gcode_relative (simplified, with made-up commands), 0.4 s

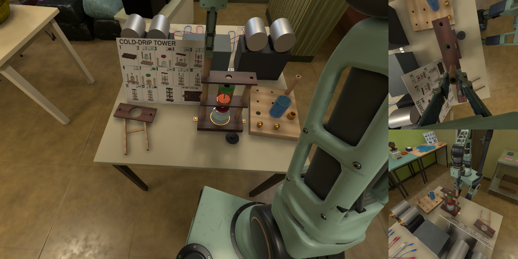R 443 264 383, 0 1 -100, -96 -26 0, 21. Base. Camera -17 155 696, 49 16 -86, 32 -95 0

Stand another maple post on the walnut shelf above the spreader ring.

G91 G1 X0.5 Y-0.2 Z-8.6 A0.0 B0.0 C0.0 S0.5
